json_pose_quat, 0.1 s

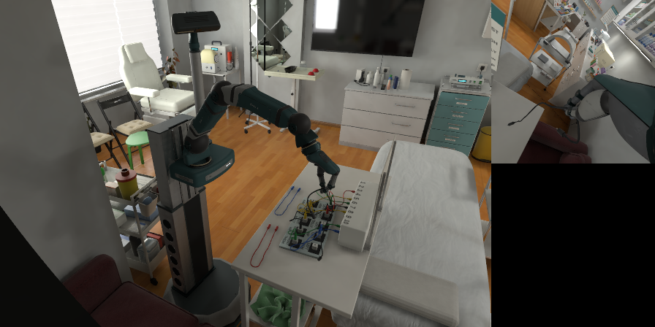R 727 -88 1306, -1 -6 -100, 100 -7 -1, 0, tips 14 45 124, 22 50 126, 3 44 124. Base. Camera 1026 -962 1915, -51 71 -49, 82 57 -3
{"arm": {"position": [0.727, -0.088, 1.306], "rotation": [0.017, 0.730, 0.682, -0.025], "gripper": 0.000, "thumb": [0.014, 0.045, 0.124], "index": [0.022, 0.050, 0.126], "middle": [0.003, 0.044, 0.124]}, "base": [0.000, 0.000, 0.000]}

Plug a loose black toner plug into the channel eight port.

{"arm": {"position": [0.716, -0.097, 1.302], "rotation": [0.024, 0.696, 0.714, -0.065], "thumb": [0.018, 0.069, 0.111], "index": [0.019, 0.032, 0.117], "middle": [0.005, 0.037, 0.120]}, "base": [0.000, 0.000, -0.001]}
